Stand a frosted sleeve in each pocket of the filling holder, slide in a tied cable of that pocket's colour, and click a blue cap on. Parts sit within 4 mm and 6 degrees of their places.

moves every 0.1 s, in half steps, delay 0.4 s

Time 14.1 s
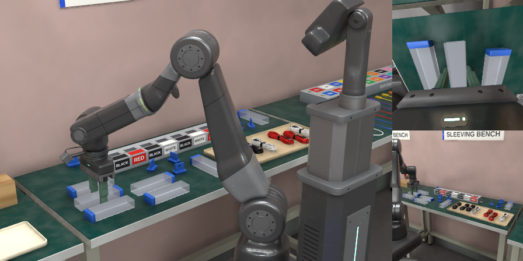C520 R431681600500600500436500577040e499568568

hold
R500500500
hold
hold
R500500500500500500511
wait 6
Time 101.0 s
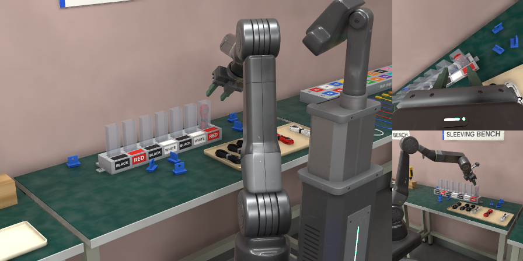C520 R516638708453572552588545516045e539563589

R522526448463552547500
R519528449463552547500
R517530451464552545500
R515532450464552545500
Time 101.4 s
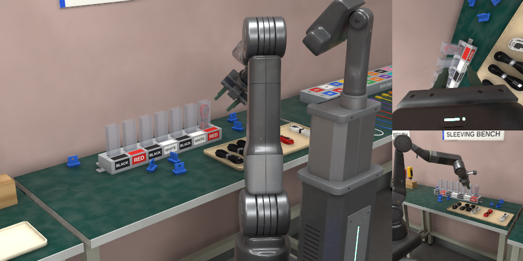C520 R522642697450568553564570469045e541561580

R512534451461550546500
R512536453461550546500
R511538455462550544500
R510538457462550544500
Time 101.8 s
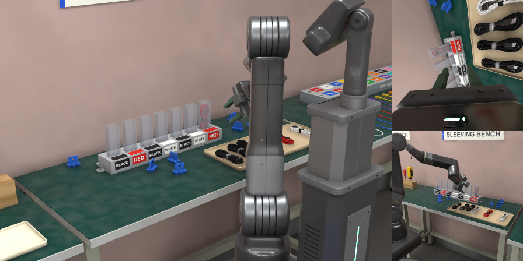C520 R526648686449566555519571432045e542560575

R508538458462550544500
R510538459463548542500
R510534463467542535500
R510528470473534529500
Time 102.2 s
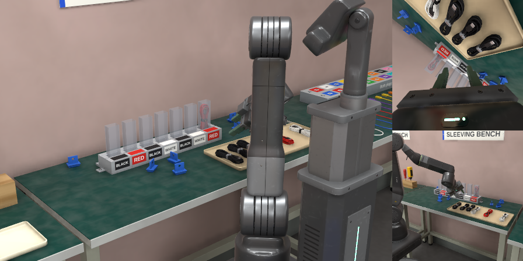C520 R529656676448564556469547417045e543560572

R508522477481524519500
R508520484488514511500
R503512491494506504500
R501504496497502501500
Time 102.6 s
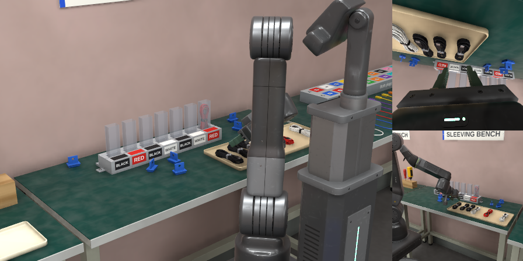C520 R531664668448564557433511427045e543560571

hold
hold
hold
hold
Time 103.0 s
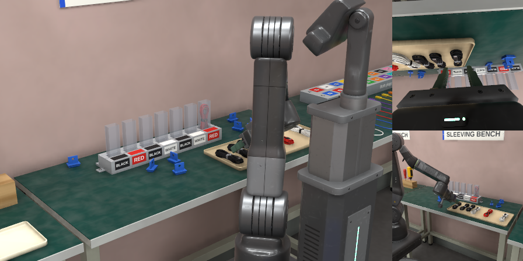C520 R533667666449564557426500433045e544560572

hold
R497500501
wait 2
R500500500
hold
R500502500
